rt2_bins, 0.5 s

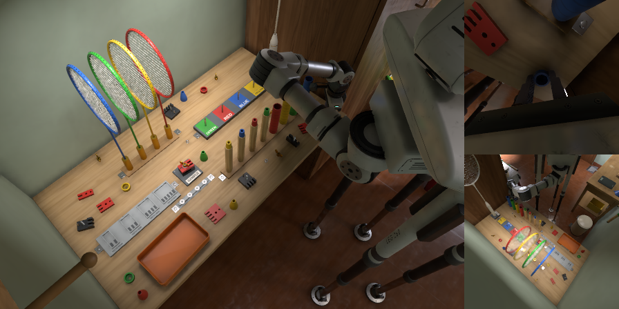R 178 -427 18, 0 0 -100, 1 -100 0, 30. Base. Camera 574 429 1092, 0 -52 -85, -100 0 0

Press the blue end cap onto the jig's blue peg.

0 132 128 179 128 128 128 208 128 128 128
